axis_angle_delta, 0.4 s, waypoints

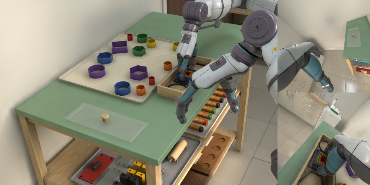R 587 -105 48, 0 0 -100, 33 94 0, 40, tips 22 16 153, 21 97 154, 9 55 79. L 468 442 257, 0 0 -100, -94 -35 0, 119, tips 22 14 152, 30 -130 154, 6 -130 154. Base. Camera 435 1254 843, 22 -81 -54, -97 -22 -6

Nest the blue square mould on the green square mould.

right position: -0.1 0.0 -0.4; gripper: 2.5; thumb: 0.0 0.9 -0.1; index: 0.1 -1.0 -0.1; middle: 0.0 0.0 0.0
base: 0.0 0.0 0.0
